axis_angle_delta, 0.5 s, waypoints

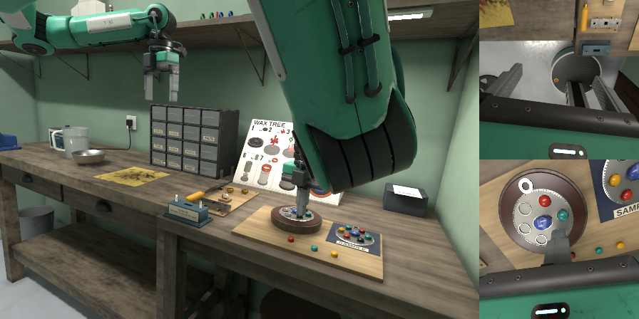R 615 -140 63, 1 0 -100, 0 -100 0, 0. L 474 278 329, 0 0 -100, 0 -100 0, 110. Base. Camera 5 -398 318, 77 60 -20, 62 -78 7

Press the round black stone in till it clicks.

right position: -2.4 -0.6 1.0; rotation: -0.10 0.28 -0.95 1.7; gripper: 2.3
left position: 0.4 0.0 -0.1; rotation: 0.08 0.99 -0.10 0.2
base: 0.0 0.0 0.0
